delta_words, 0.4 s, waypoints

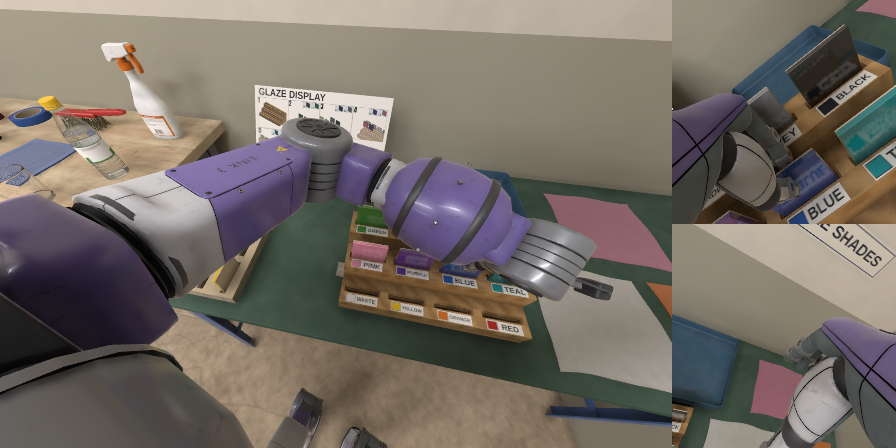R 456 1 170, 0 100 0, 47 0 88, 96, tips 15 -12 123, 21 106 124, 4 106 125, -13 107 122. L 269 408 221, 2 100 2, -29 3 -96, 3, tips 15 -36 124, 21 -54 126, 4 -54 125, -12 -52 121. Base. Head 28 52. Camera 543, 0 79 62, 100 0 0

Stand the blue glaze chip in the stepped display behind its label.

R right 1 tipaway 0 L down 4 cw 1 close 3t499489497i500507498m500502499r500501499 B500500500 E499500
